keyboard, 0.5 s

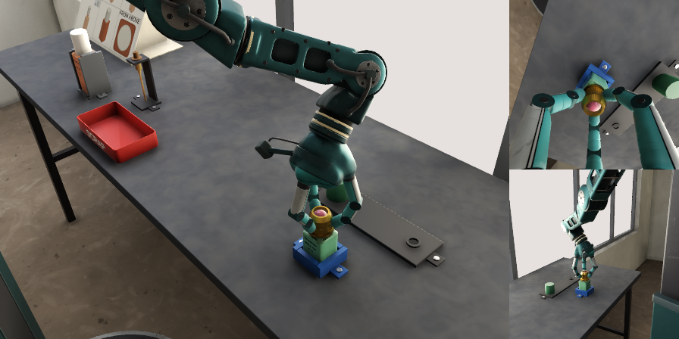R 72 569 616, -1 100 0, 74 1 67, 32, tips 0 -25 152, 21 12 152, -21 12 152. Base. Camera 667, -4 60 80, 100 6 0

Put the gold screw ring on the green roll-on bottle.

> d1 z6 thumb 0 -20 7 index 21 16 11 middle -21 14 10
